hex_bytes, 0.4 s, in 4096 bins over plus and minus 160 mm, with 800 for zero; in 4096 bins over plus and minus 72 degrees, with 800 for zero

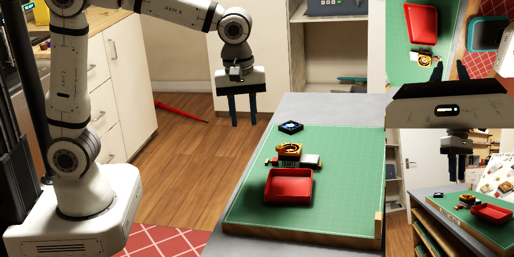R 57 512 1134, 0 100 -1, -100 0 7, 34. Camera 685, -5 42 91, 99 12 0

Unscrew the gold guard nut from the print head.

70D5708627FE804CF4B1D
